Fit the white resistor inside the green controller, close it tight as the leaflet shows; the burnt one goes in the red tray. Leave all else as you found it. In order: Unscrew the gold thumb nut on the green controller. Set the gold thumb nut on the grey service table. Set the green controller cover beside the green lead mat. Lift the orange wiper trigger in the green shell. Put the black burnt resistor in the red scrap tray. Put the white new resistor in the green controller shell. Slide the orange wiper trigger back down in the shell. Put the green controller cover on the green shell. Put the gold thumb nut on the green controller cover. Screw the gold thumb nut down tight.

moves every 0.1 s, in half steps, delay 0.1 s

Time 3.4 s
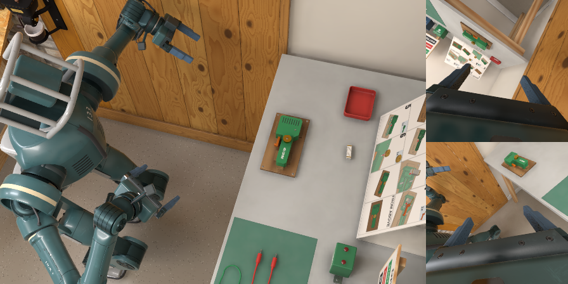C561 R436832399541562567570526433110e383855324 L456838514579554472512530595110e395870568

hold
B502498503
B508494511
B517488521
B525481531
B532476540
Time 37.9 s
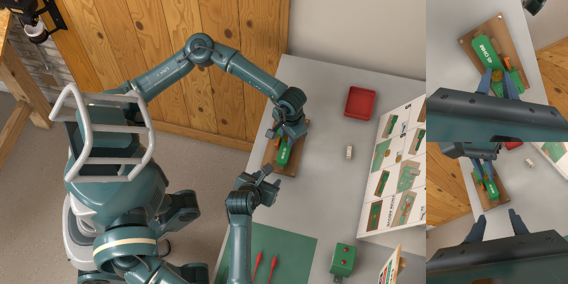C561 R508861412535570562587500451050e480846308 L525873450500600500431500572024e464813493

L501502502503394500500
L500502500503394500500e496480488
L500502500503394500500
L500502500501394502500
L500502500501402502500
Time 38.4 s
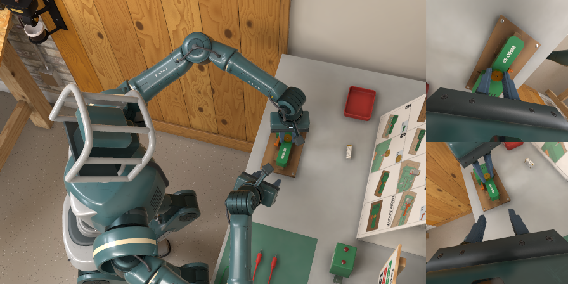C561 R508861413535570562587500451050e480846308 L525873450501600500402501481024e462808490

L500502500501438502500
hold
hold
hold
L500502500500500503514
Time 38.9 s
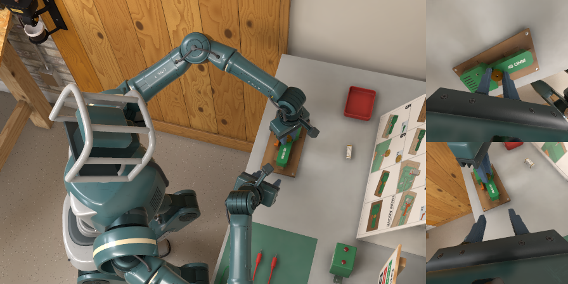C561 R508861413535570562587500451050e480846308 L525873450501600500416500446024e462807490

L500502500500508503500
L500500500500548500500
L500498500497588500500
L500500500497606500500
L501500502497608500500
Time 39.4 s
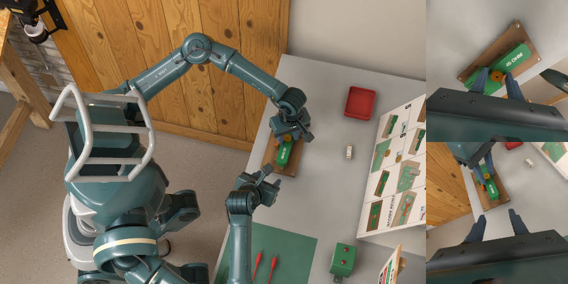C561 R508861413535570562587500451050e480846308 L525873450500600500401499488038e463810491

L500500500497610500500
L500500500497610500500e502510506
L500500500497608500500
L500500500497608500500
L498502501497610500500
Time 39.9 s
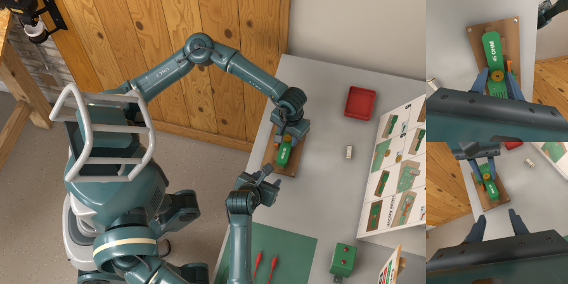C561 R508861413535570562587500451050e480846308 L525873450500600500439500579038e464814493

L500500500497610500500
L500500500497610500500
L500500500497612500500
L500500500497610500500
L500500500497610500500e503506500
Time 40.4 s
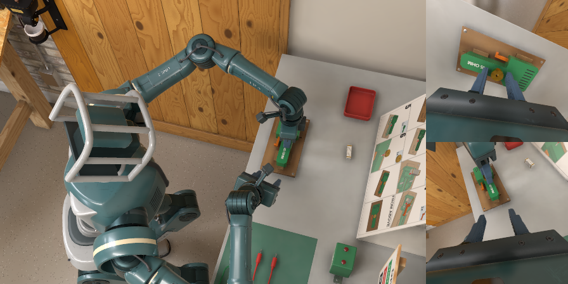C561 R508861413535571562587500451050e480846308 L525873450500600500538500593038e465818495

L500500500497608500500
L500500500497610500500
L500502500497610500500
L500502500497602500500
L500500500498564501500
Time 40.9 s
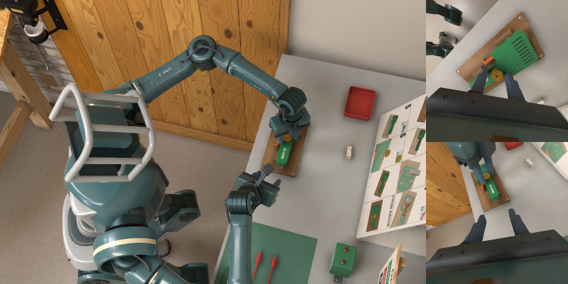C561 R508861413535571562587500451050e480846308 L525873450500600500599500515038e465821496

L500500500500522500500
L500500500
L500500500500500500462
hold
hold
hold
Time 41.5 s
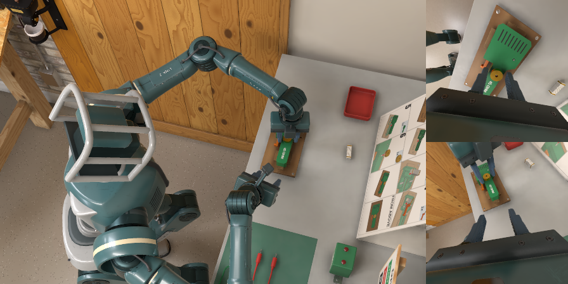C561 R508861413535570562587500451050e480846308 L525873450500600500600500497038e466822496

hold
hold
hold
hold
L501500502500492500500
